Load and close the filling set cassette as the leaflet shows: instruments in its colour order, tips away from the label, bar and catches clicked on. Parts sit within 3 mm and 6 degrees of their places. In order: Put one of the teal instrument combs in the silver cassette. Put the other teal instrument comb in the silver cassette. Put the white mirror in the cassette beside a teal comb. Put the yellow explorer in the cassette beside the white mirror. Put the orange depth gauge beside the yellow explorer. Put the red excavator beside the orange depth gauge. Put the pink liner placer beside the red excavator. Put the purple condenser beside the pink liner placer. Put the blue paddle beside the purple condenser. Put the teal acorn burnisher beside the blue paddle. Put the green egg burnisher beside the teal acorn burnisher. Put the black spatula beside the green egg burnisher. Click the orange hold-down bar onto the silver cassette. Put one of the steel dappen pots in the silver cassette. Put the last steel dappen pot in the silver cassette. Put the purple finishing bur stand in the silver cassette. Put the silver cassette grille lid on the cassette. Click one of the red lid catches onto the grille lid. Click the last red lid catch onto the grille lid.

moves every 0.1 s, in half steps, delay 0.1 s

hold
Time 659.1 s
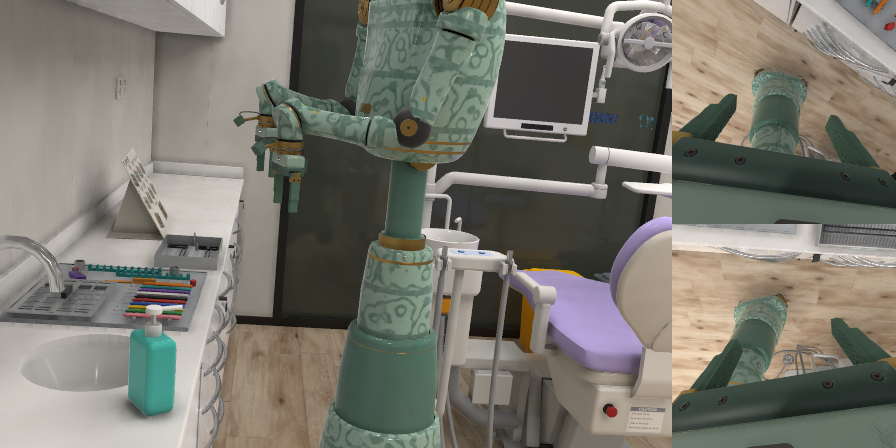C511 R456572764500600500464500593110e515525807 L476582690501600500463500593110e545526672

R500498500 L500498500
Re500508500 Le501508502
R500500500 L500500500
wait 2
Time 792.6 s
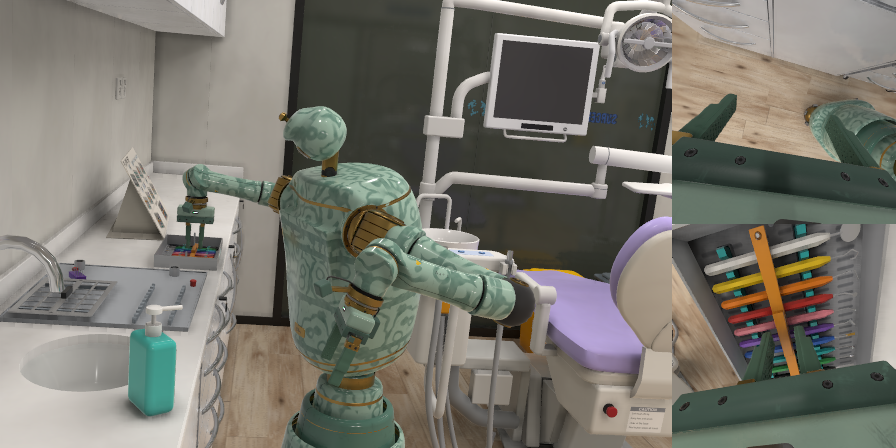C511 R401639810499600500400499493026e472596818 L507632564466594496488500599110e593600587

R458452465499522498500e445468498
R440476450500532500500e430472493
R433494442500536500523e427474488
R431504439500538500500e421478482
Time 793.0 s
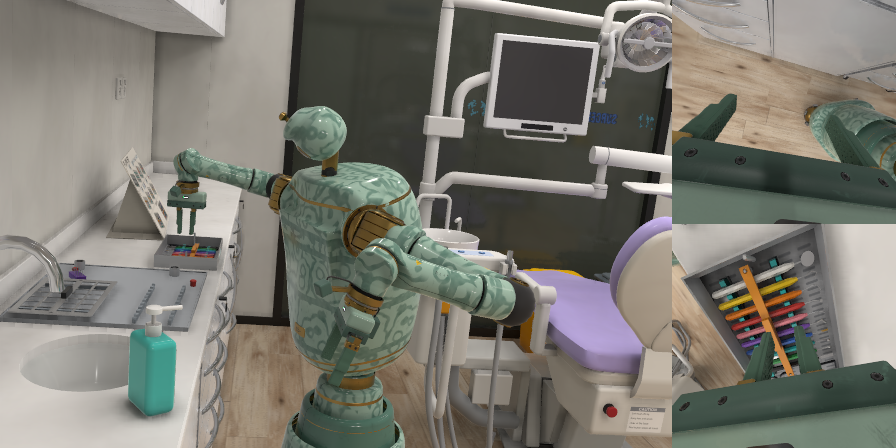C511 R393629803499600500400499506026e463589817 L507632564466594496488500599110e593600587

R428504438500538500500
R428502438500536500500
R431502439500536500500
R430502437501536502500
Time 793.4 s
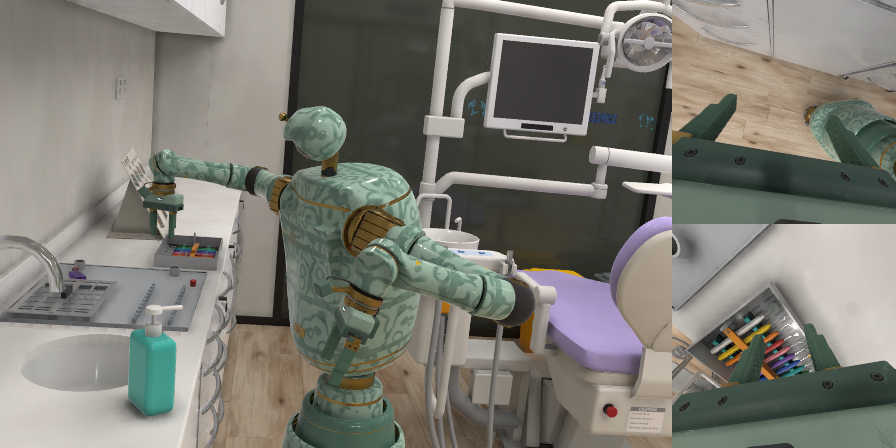C511 R378629790500600500406500533049e446584813 L507632564466594496488500599110e593600587

R427504437501538502500
R427502437501538502500
R428502438501538502500
R428502438499536503500
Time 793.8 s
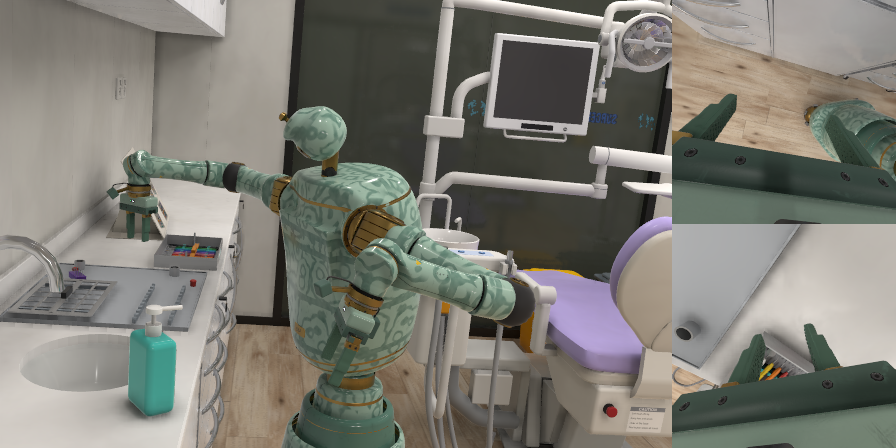C511 R363630777501600500418500557049e429582803 L507632564466594496488500599110e593600587

R428502438499536503500e432486434
R426502439501538502500e437484426
R426500439501538502500
R428504438501536502500
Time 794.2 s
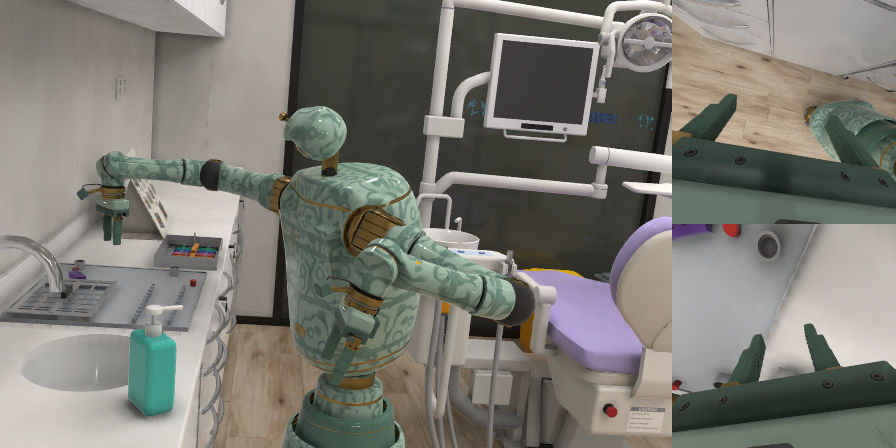C511 R348631764501600500436500577049e415579789 L507632564466594496488500599110e593600587

R433508442501534502500
R449520458499526503500
R468530475499516503500
R486524492
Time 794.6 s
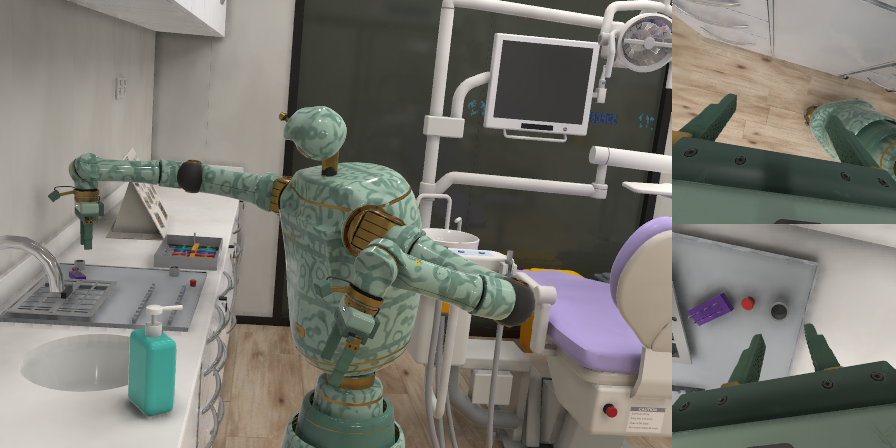C511 R334633752501600500456501590049e404579770 L507632564466594496488500599110e593600587

R496508500501502502500
hold
hold
hold
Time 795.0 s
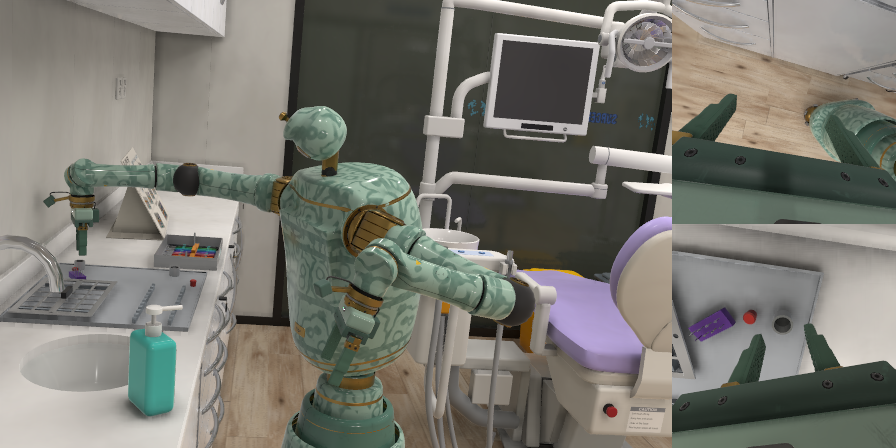C511 R333636751500600500459500591049e403581767 L507632564466594496488500599110e593600587

hold
hold
R502498499
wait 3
R503520501
R503540501
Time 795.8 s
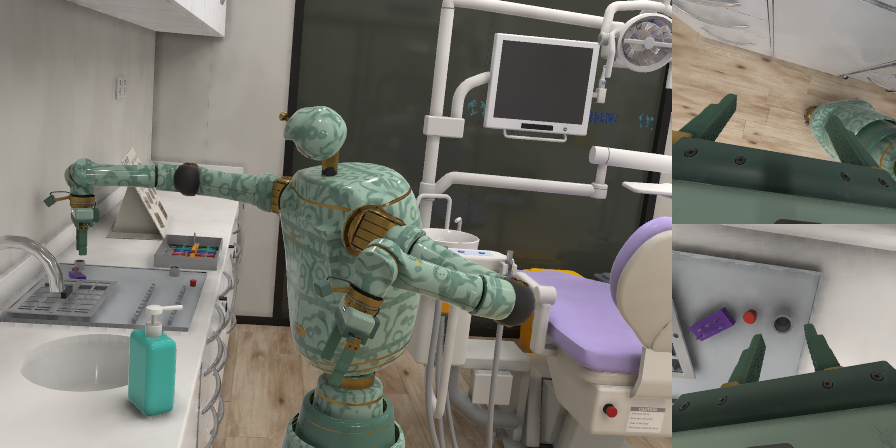C511 R333636751500600500459500591049e403581767 L507632564466594496488500599110e593600587

R502544499
R502534499
R502520499
hold
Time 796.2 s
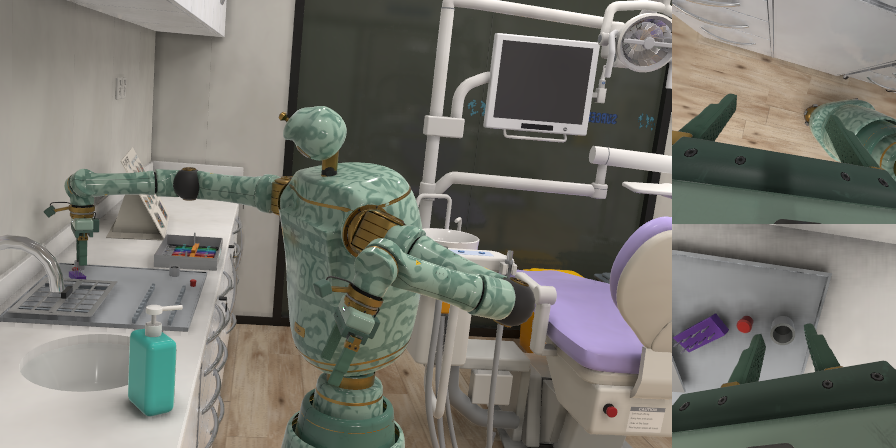C511 R333644751500600500459500591049e403584768 L507632564466594496488500599110e593600587

hold
R501500502500500500460
R501500502500500500460
R500500500500500500462
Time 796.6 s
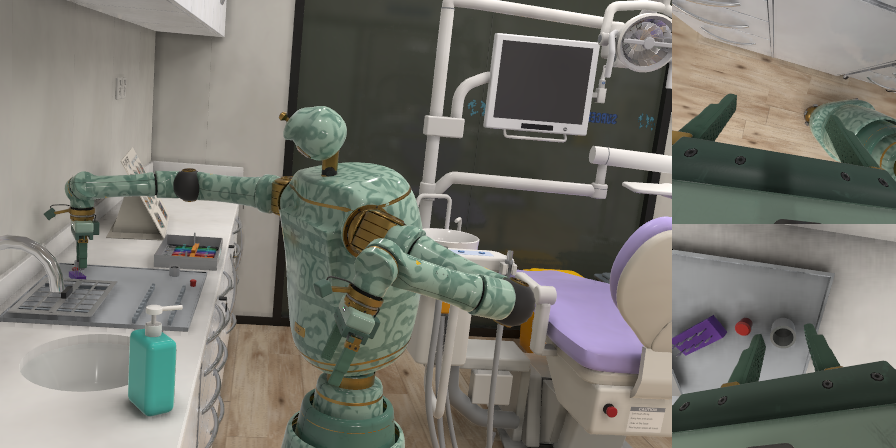C511 R333645751500600500459500591038e403585768 L507632564466594496488500599110e593600587

hold
R500492500
R501462502
R504428507
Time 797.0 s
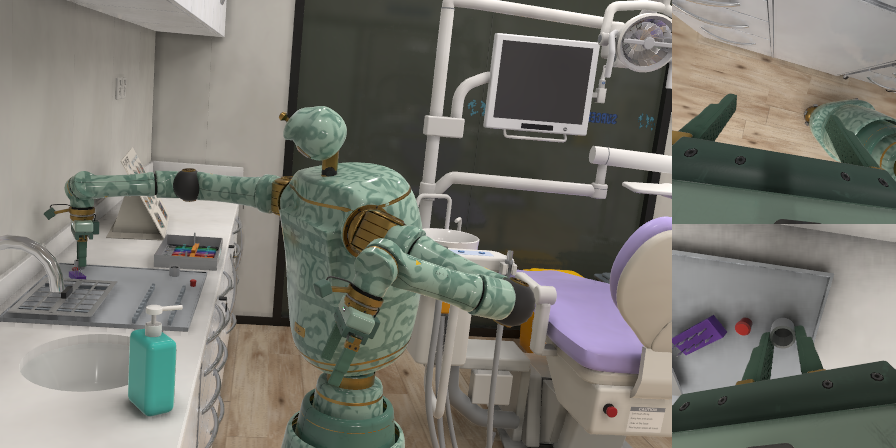C511 R333644751500600500459500591028e403585767 L507632564466594496488500599110e593600587

R521420527500502500500
R541432552500506500500e533468571
R558464573499508498500e546480589
R568486585499510498500
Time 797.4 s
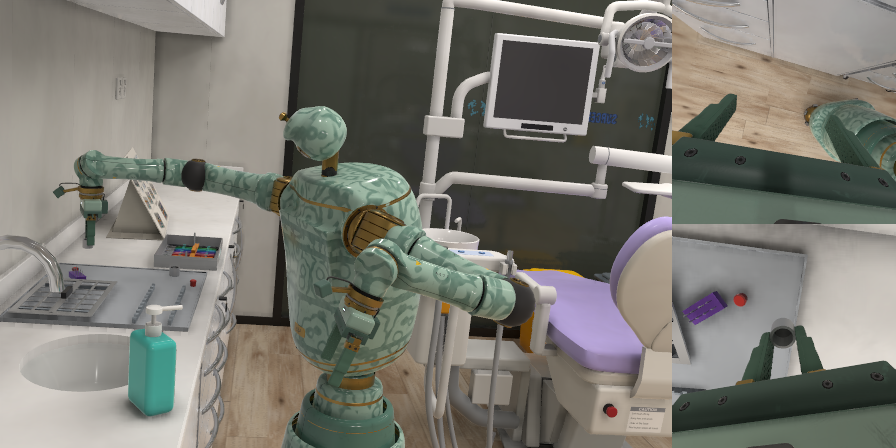C511 R338629758499600500461499592028e407579776 L507632564466594496488500599110e593600587

R570498589499510498500
R571500590499510498500
R571500590501510497500
R571500590501510497500
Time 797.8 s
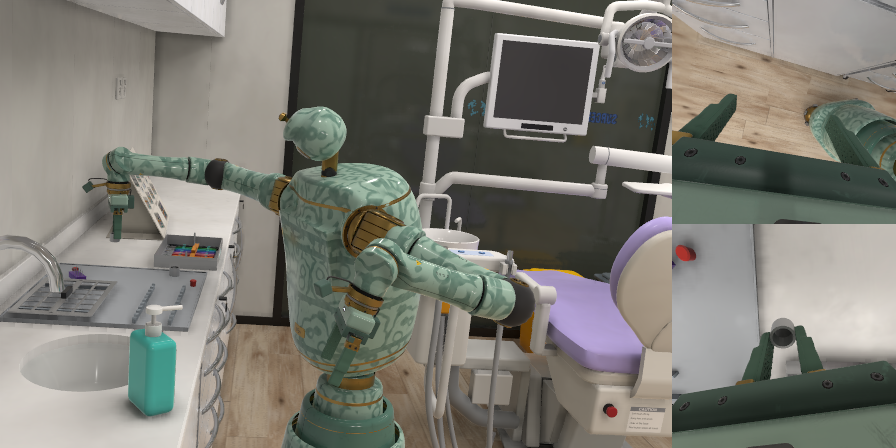C511 R352629776499600500468500595028e420579795 L507632564466594496488500599110e593600587

R571500590499510498500
R571500590499510498500
R571500590502510499500
R571500590502510499500
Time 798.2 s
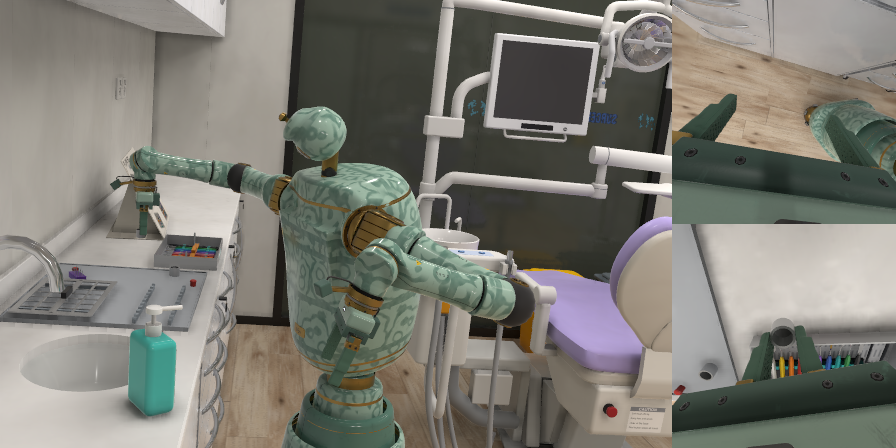C511 R367628795500600500474500597028e435583807 L507632564466594496488500599110e593600587

R570500589499510498500
R570500589499510498500e566522528
R569500591502510499500e565524522
R568500590502510499500e559520516
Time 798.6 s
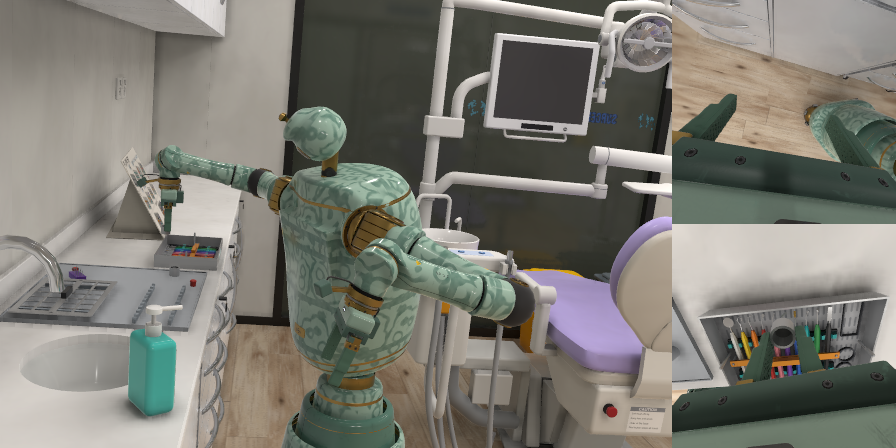C511 R381629813500600499481501598028e451586815 L507632564466594496488500599110e593600587

R570500589502510499500e559514513
R570500589500510500500e557516510
R570504589500510500500e549514508
R563512581500510500500e544516504
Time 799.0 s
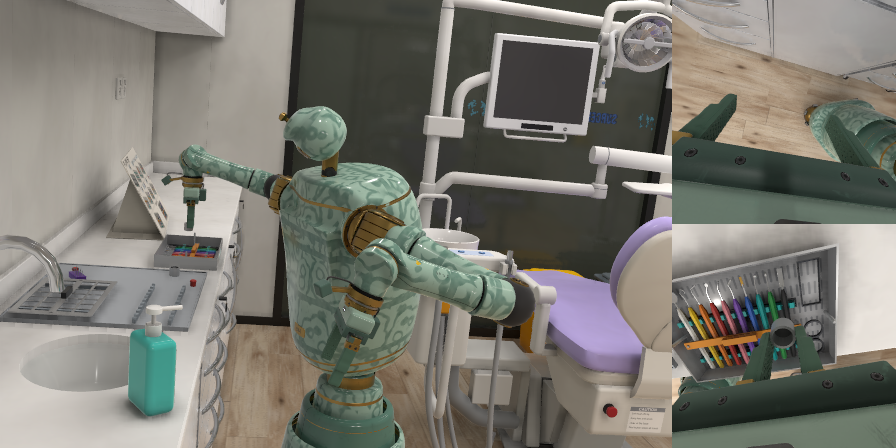C511 R396629832500600499489501599028e464590818 L507632564466594496488500599110e593600587

R544532558502506499500e527522502
R523544530e516524500
R507532512e507518496
R502512503
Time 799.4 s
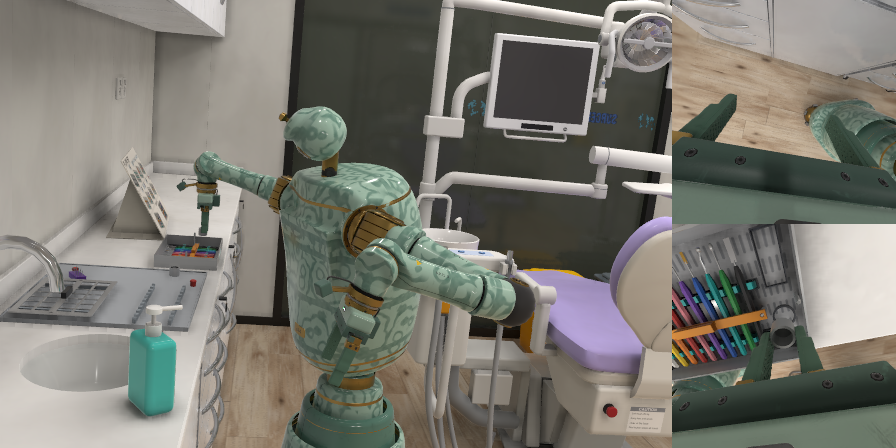C511 R404636842501600500492500600028e470595818 L507632564466594496488500599110e593600587

hold
hold
R502514499
R502530499
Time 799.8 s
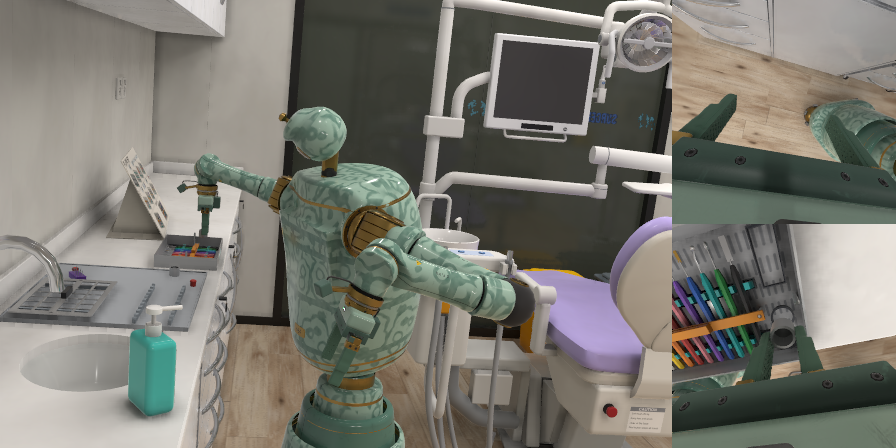C511 R404636842500600500492500600028e470596818 L507632564466594496488500599110e593600587

R502536499
R500532500
R500524500
R500516500
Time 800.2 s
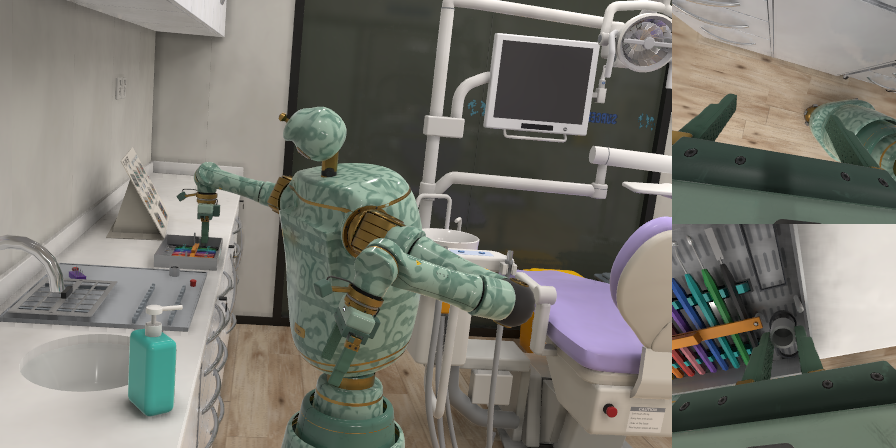C511 R404644842500600500492500600028e471598817 L507632564466594496488500599110e593600587

R500512500
R500510500e501510497
Re501510497
R502502499
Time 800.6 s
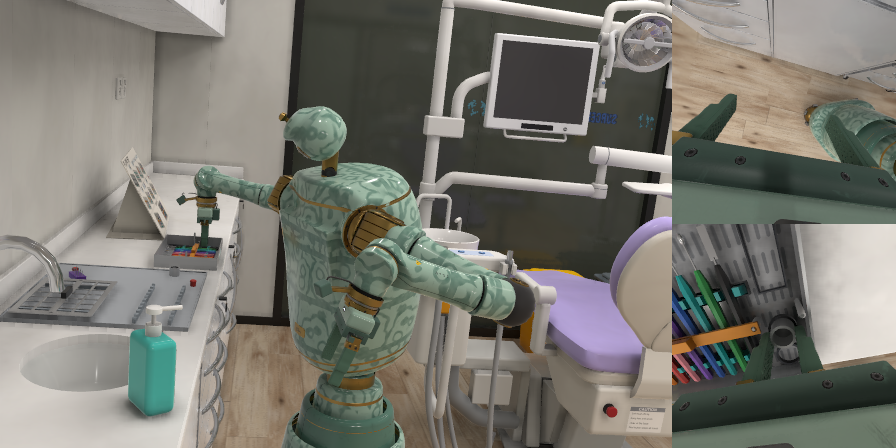C511 R404646842500600500492500600028e471600817 L507632564466594496488500599110e593600587

hold
hold
R500502500500502500510
R500502500500502500505
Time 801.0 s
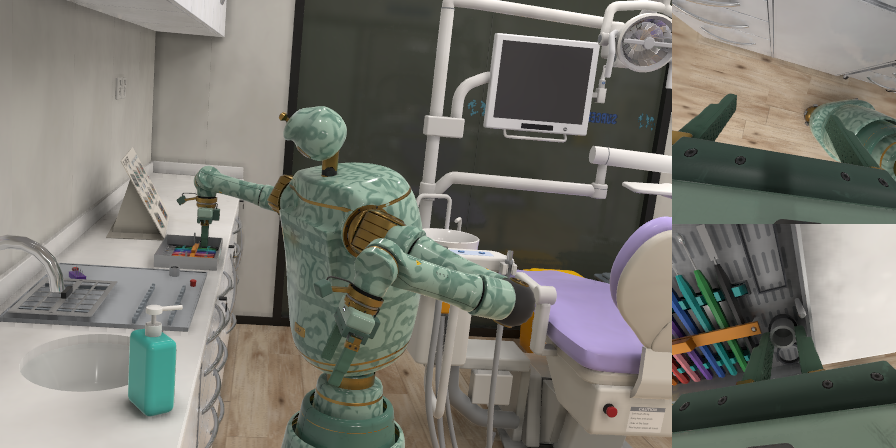C511 R404646842500600500492500600028e471600817 L507632564466594496488500599110e593600587

R500502500500500500500
hold
R502480499
R502446499
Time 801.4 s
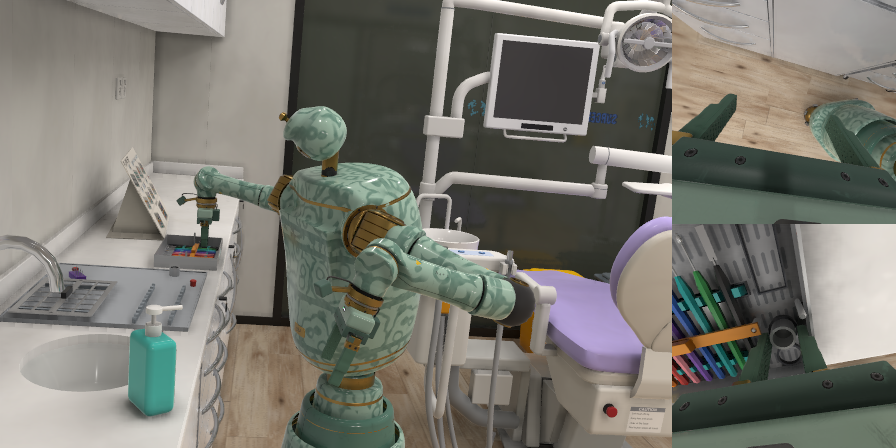C511 R404646842500600500492500600033e471600817 L507632564466594496488500599110e593600587

R499426482e500466507
R495428454e501468506 Le500502500
R494450424e509472504
R494476405e509476504
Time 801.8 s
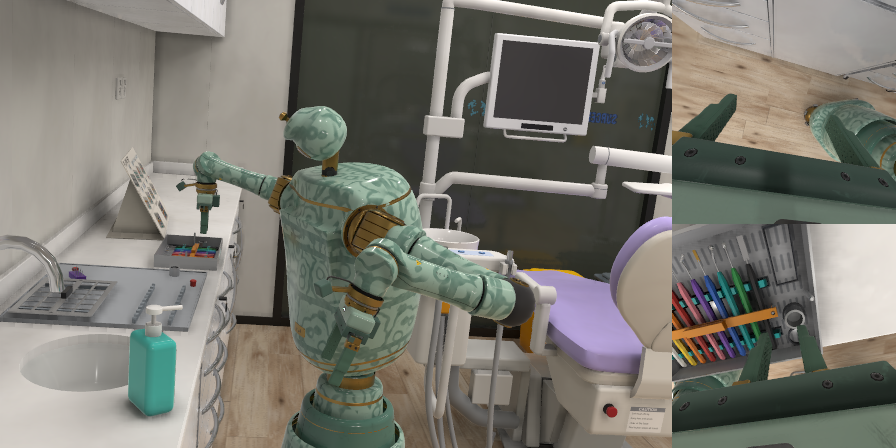C511 R404633836499600501493499600033e472595818 L507632564466594496488500599110e593600587

R494494396499500498516e501486502
R493500392e498490501
R495502391e491486501
R493500392e484486500
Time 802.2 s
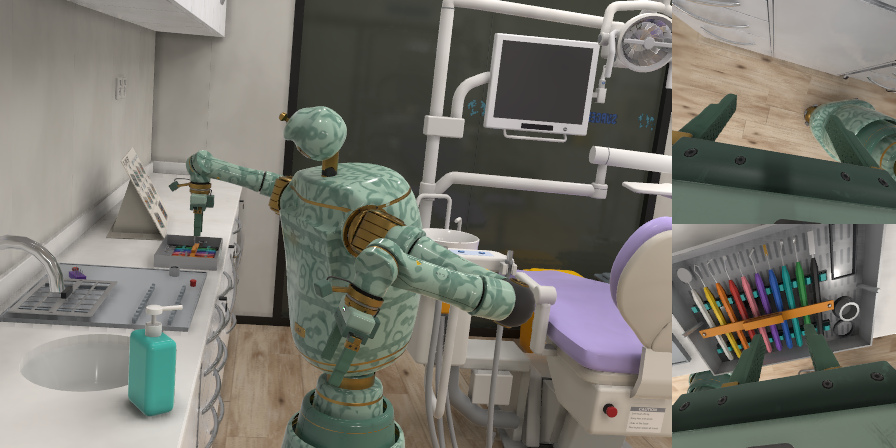C511 R402631815500600501493499600049e473591818 L507632564466594496488500599110e593600587

R493500392e474486499
R493500392e467482499
R493500392e458484497
R495500391497500499500e449488493
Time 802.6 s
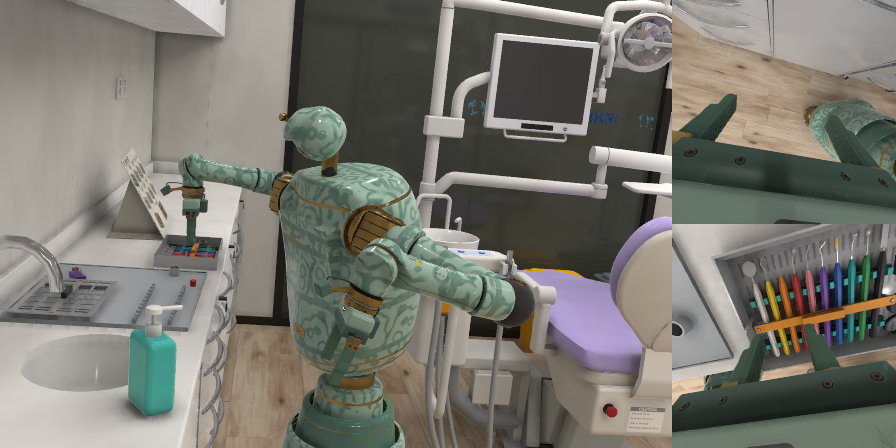C511 R400631792500600501493499600049e468588818 L507632564466594496488500599110e593600587

R492502390e440492489
R492500393
R493500392
R495500391
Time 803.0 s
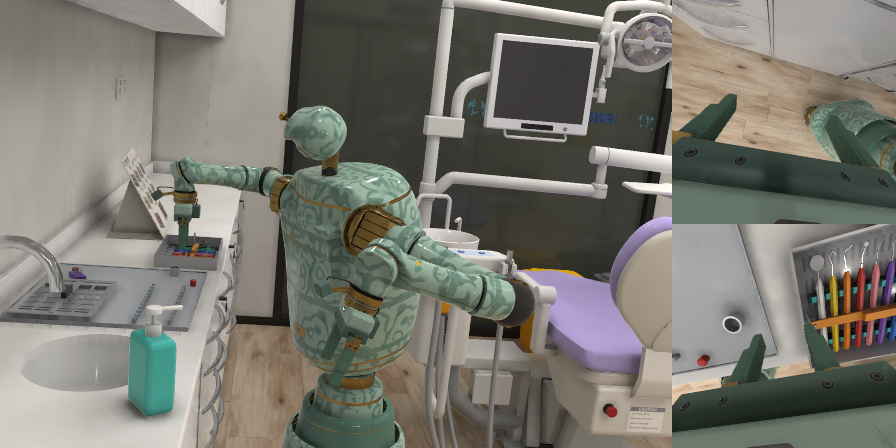C511 R399631770500600501493499600049e456585816 L507632564466594496488500599110e593600587

R495510407
R496528439
R500532469
R500518488
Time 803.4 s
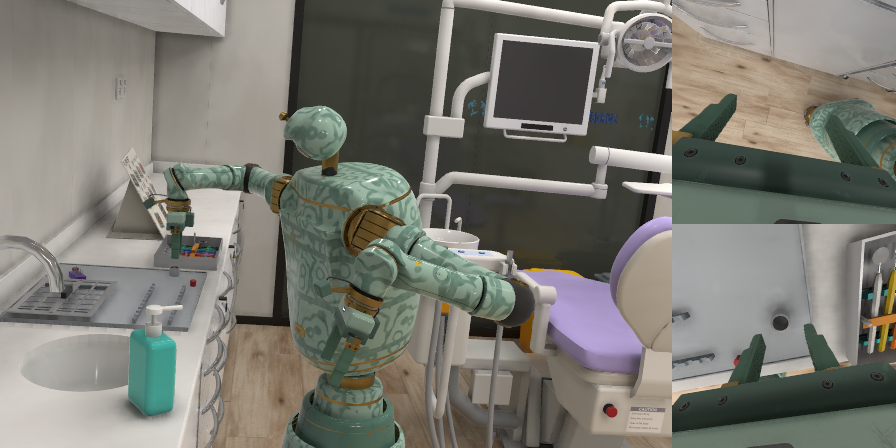C511 R398635754500600501493499600049e442583811 L507632564466594496488500599110e593600587

hold
hold
hold
R501520502
R500538504
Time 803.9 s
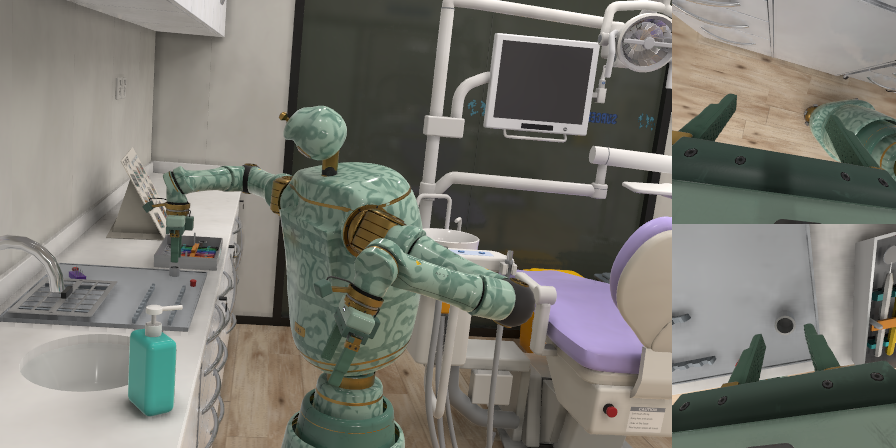C511 R398636753500600500493500600049e441583811 L507632564466594496488500599110e593600587

R500542504
R501532502
R500518500
R500506500
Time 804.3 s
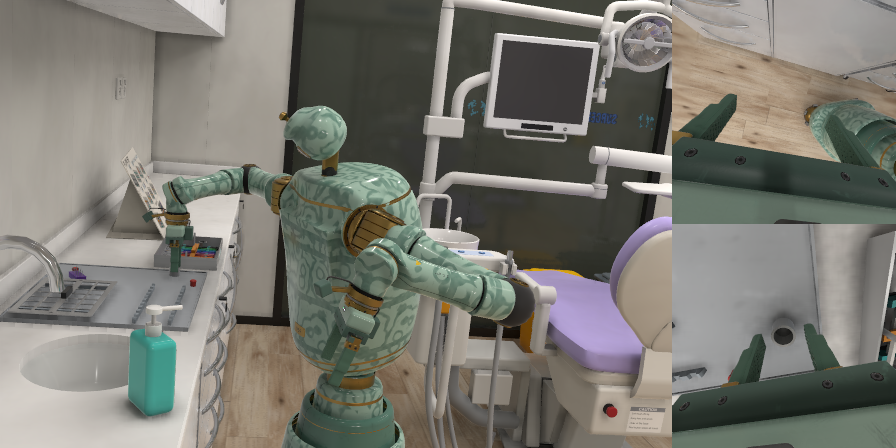C511 R398644753500600500493500600049e441583811 L507632564466594496488500599110e593600587

hold
hold
R500500500500500500460
R500500500500500500460
R502500499500500500460
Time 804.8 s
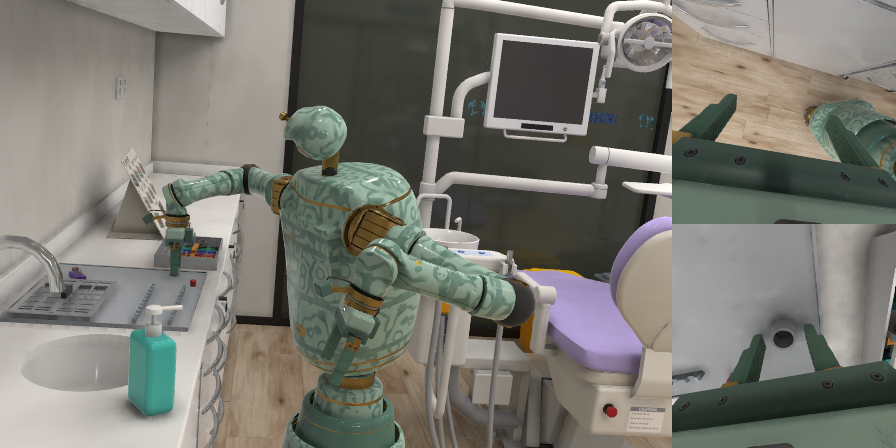C511 R398645753500600500492500600041e441583811 L507632564466594496488500599110e593600587

hold
R500492500
R501462502
R500430507
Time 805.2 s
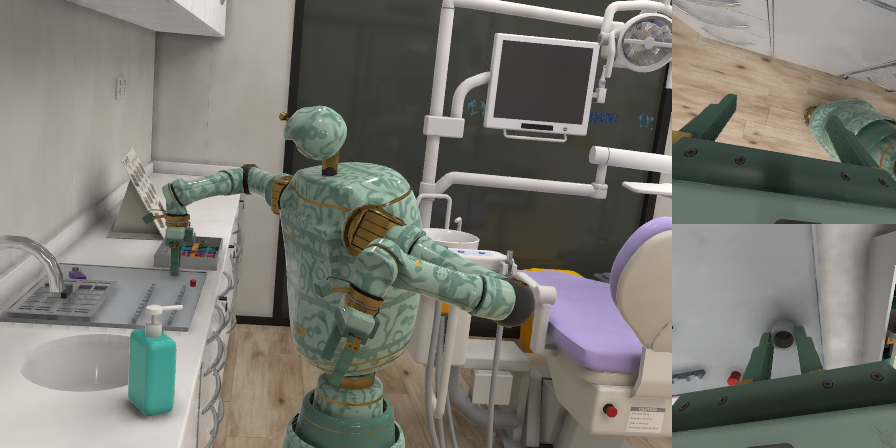C511 R398644753500600500492500600027e441583811 L507632564466594496488500599110e593600587

R505422532e525502515
R511434561
R515462587
R517486602
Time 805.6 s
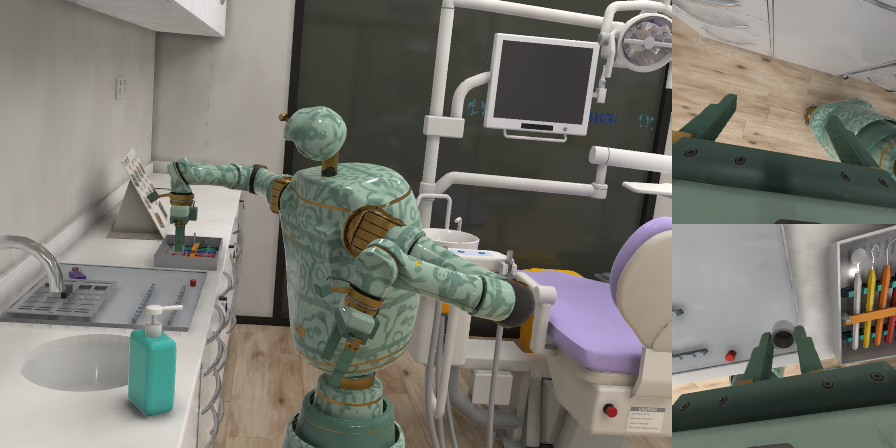C511 R399629762500600499492501600027e447584813 L507632564466594496488500599110e593600587

R519496610e583514522
R519498610e580520517
R518500608e566520509
R519500612e562516507
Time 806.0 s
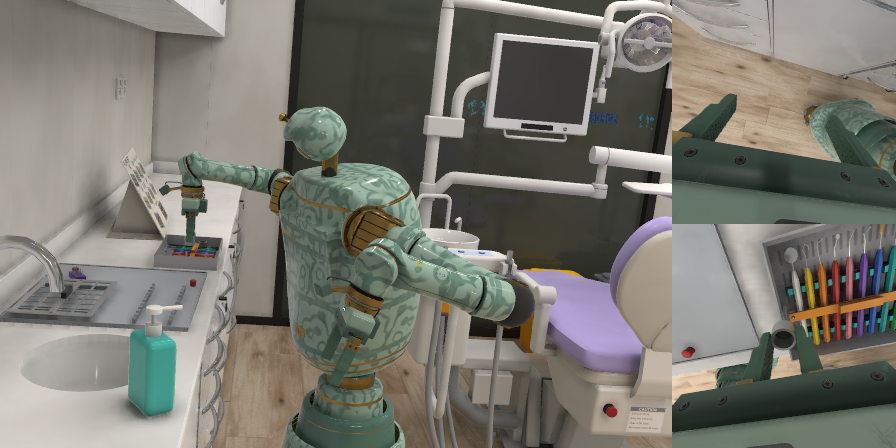C511 R403628784500600499492501600027e464586818 L507632564466594496488500599110e593600587

R519500610e553516503
R519500610e545516501
R519500610e534520498
R517500609
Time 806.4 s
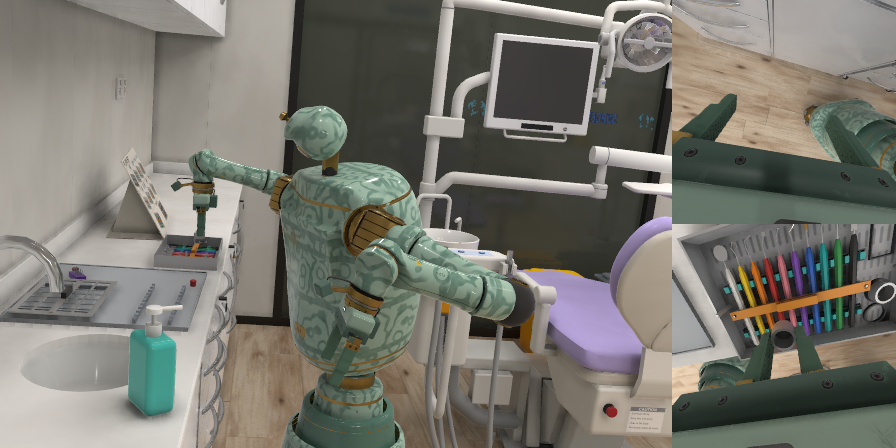C511 R407628807500600499492501600027e475590819 L507632564466594496488500599110e593600587

R518500611
R518500611e508518498
R519504610e501522497
R517514602e493524497
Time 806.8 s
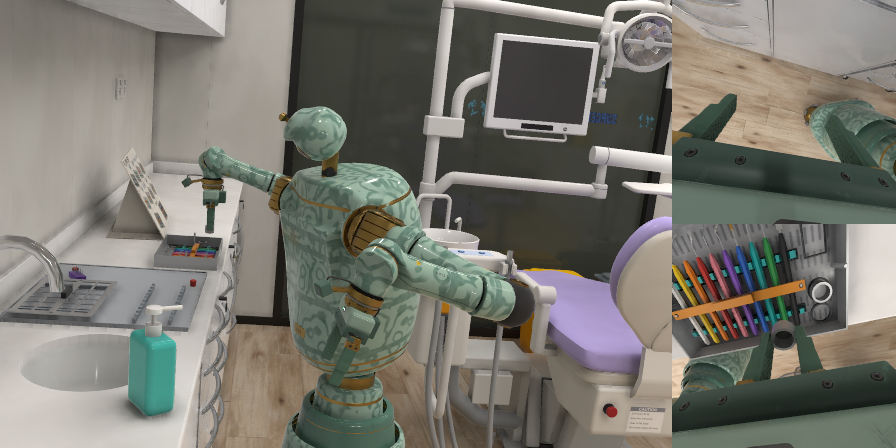C511 R411629830500600499492501600027e479593818 L507632564466594496488500599110e593600587

R512530570e493528497
R506542536e493536492
R501532513e497526495
hold
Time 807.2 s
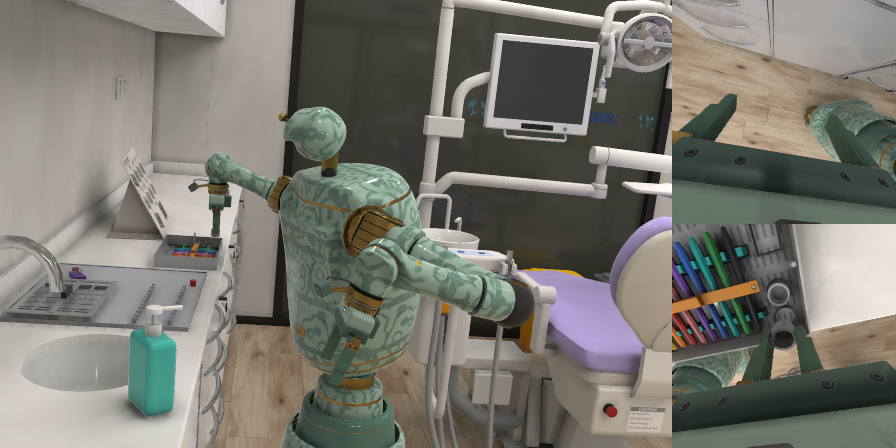C511 R413635842501600500493500600027e478599817 L507632564466594496488500599110e593600587

hold
hold
hold
hold
R499514503
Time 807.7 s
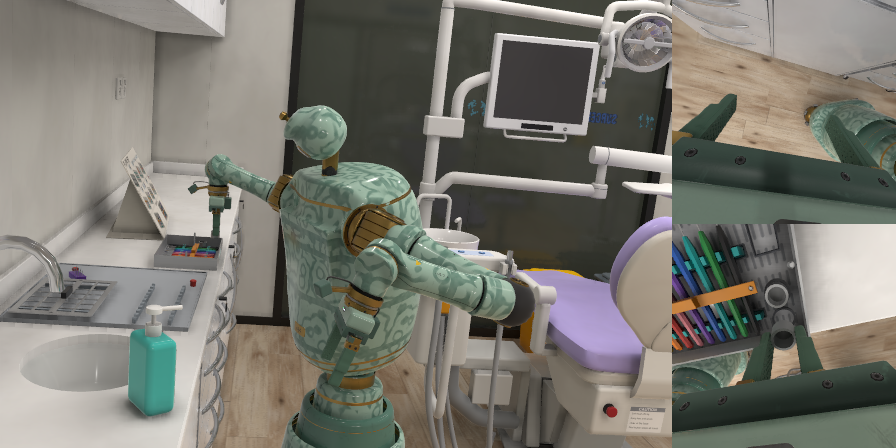C511 R413636843501600500493500600027e478600817 L507632564466594496488500599110e593600587

R498530501
R498536501
R500534500
R502526499e499524494
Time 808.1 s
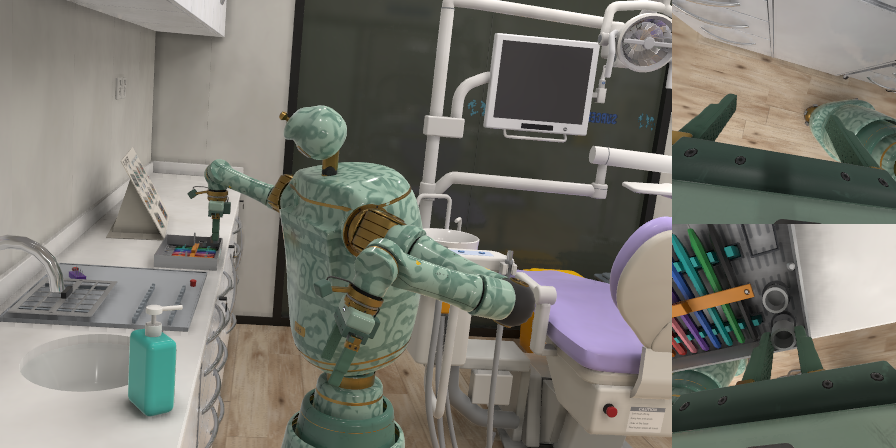C511 R413641843501600500493500600027e478603816 L507632564466594496488500599110e593600587

R502516499e503520493
R500512500
R500510500
R500506500
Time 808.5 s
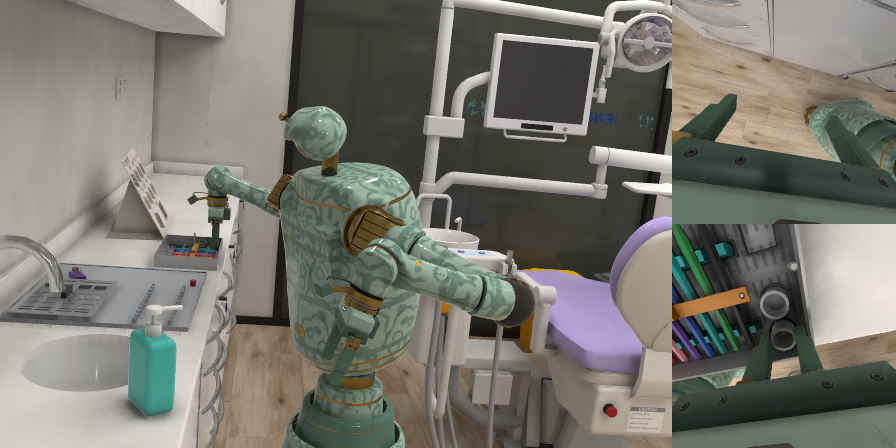C511 R413646843500600500493500600027e478607815 L507632564466594496488500599110e593600587

R500502500
hold
hold
R500502500498500501510
R500502500498500501506
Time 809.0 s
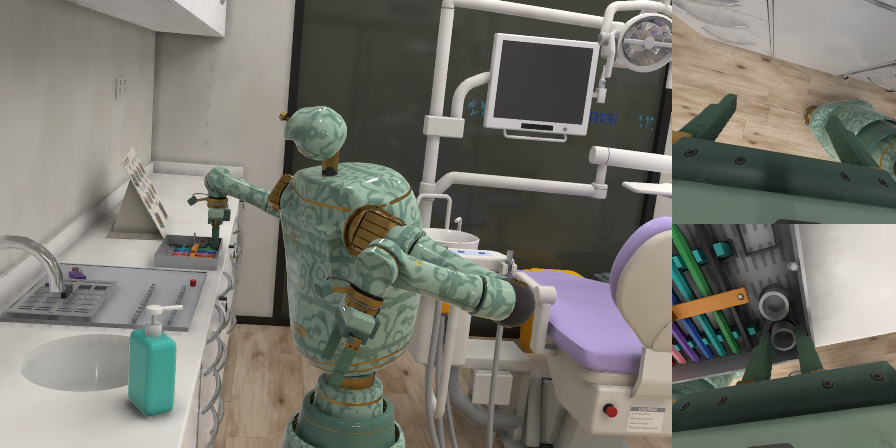C511 R413646843500600500493500600027e478607815 L507632564466594496488500599110e593600587

hold
hold
R500480500
R500444500
